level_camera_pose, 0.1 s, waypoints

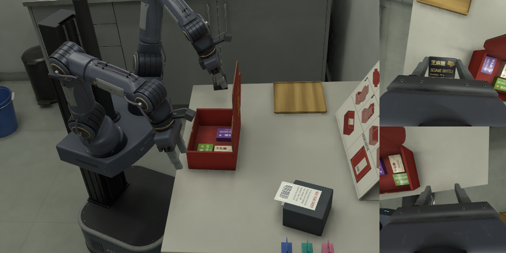R -120 904 1027, 25 97 -5, -19 0 -98, 60. L 25 945 1490, 36 93 0, 3 -1 -100, 69. Base. Camera 1885, -6 61 79, 99 10 0
R470726507525597495481500402060 L506736623536593500503499400069 B500500500

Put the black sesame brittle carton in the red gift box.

L500736614536593500498500400067 B500501500
